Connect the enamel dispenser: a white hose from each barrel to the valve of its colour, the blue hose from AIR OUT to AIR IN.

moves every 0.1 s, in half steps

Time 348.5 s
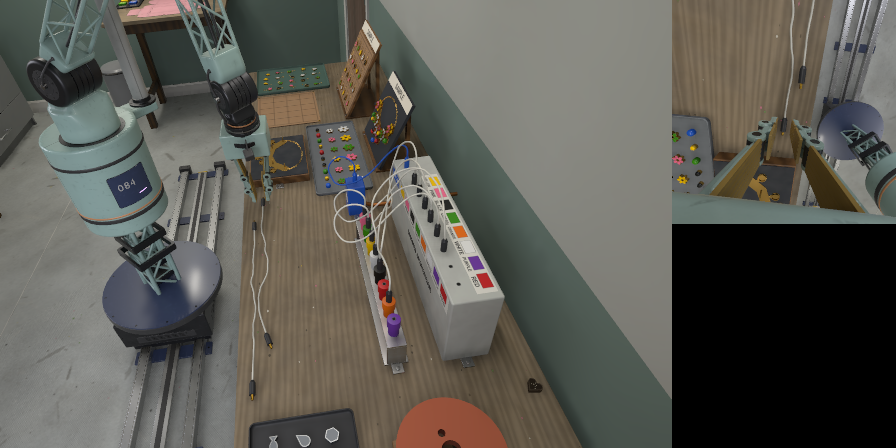C542 R432698512499599512400500491026e402500515

hold
R499514502
R501530503
R501534503
R499526502
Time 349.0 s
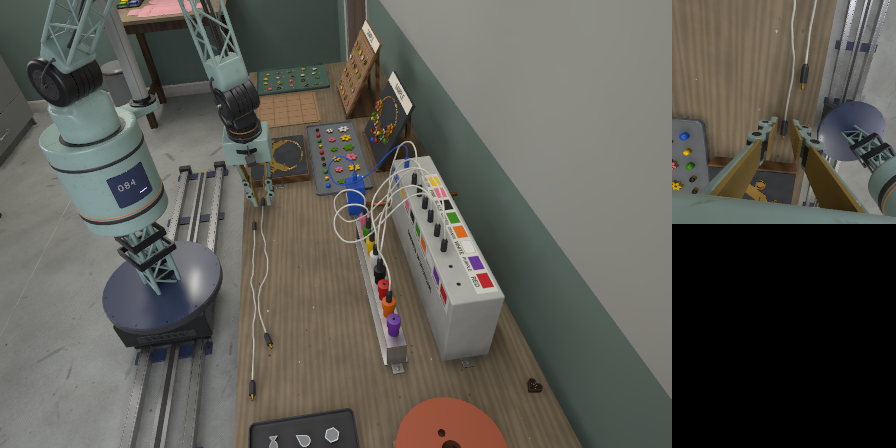C542 R432703513499599512400500491026e406504514

R498518503500500500500
R501510503500500500474
R502504501
hold
hold
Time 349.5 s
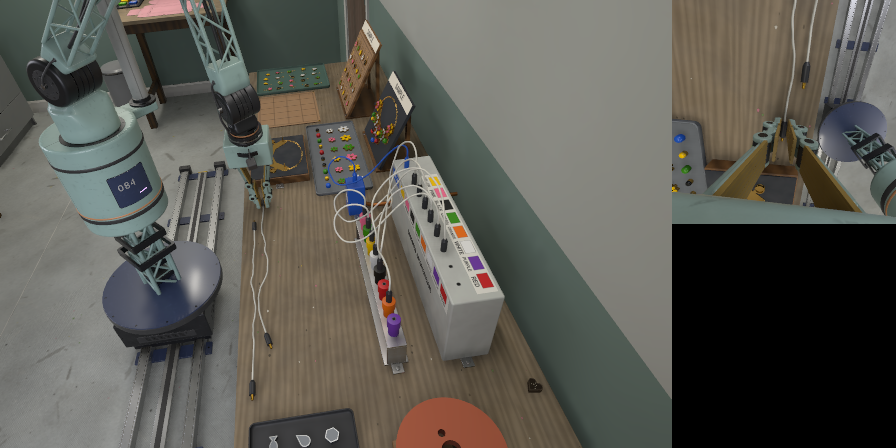C542 R432705513499599512400500491012e408506513

hold
hold
R500496500
R498474499
R499446497500502500500
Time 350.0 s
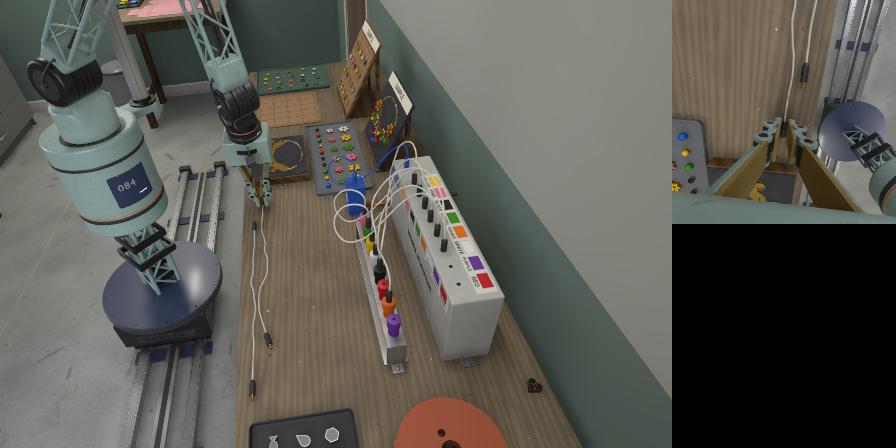C542 R432701513499599512400500491011e406505514

R502418492502514501500
R510408483504528505500
R521410461511550509500
R531424439515570511500
R538446423519584511500
